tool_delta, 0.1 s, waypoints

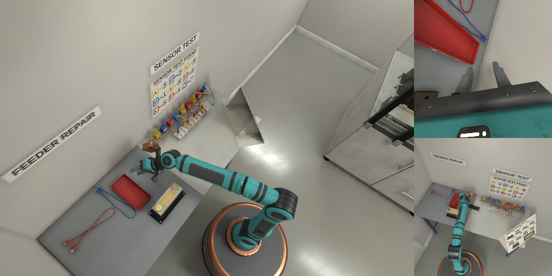R -196 1192 480, -80 59 -11, -58 -80 -12, 44. Camera 1339, 13 85 51, 99 -15 0

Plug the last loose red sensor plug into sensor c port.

R556534552513512535500
